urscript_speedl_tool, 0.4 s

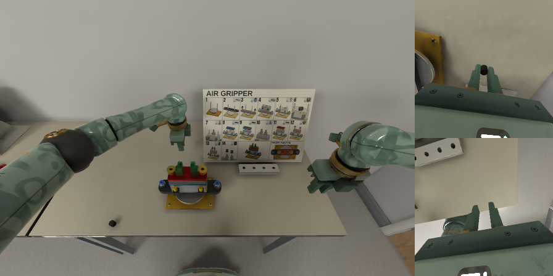R 321 451 207, 0 100 0, 100 0 1, 23. L -108 527 429, 0 100 1, 0 -1 100, 16. Base. Head 0 48. Camera 593, 0 74 67, 100 0 0

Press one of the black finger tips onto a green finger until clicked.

speedl(in_tool([0.000, 0.000, 0.000, 0.00, 0.00, 0.00]), a=5) # right
rq_move(203) # right
speedl(in_tool([-0.042, -0.097, -0.193, 0.00, 0.00, 0.00]), a=5) # left
rq_move(255) # left
set_base([0.000, 0.000, 0.000])
set_head([0.00, 0.00])
